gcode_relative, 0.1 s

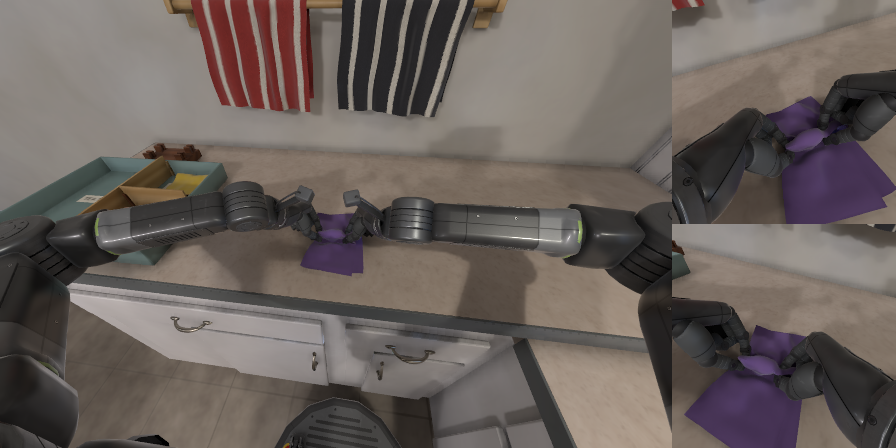R 474 39 14, -2 49 -87, 100 3 0, 0, tips 17 39 123, 17 55 124, 6 45 62, -10 43 56, -22 42 51. L 471 113 14, 0 -44 -90, -100 -3 1, 0, tips 18 -39 123, 18 -55 124, 6 -45 63, -10 -43 56, -22 -42 51. Base. Head 8 42. Camera 90 13 431, 71 10 -69, 14 -99 0

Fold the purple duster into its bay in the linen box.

T1 G91 G1 X0.7 Y-0.2 Z9.3
T1 M100 (thumb) 0.0 -1.4 1.1
T2 G91 G1 X0.7 Y0.2 Z9.5
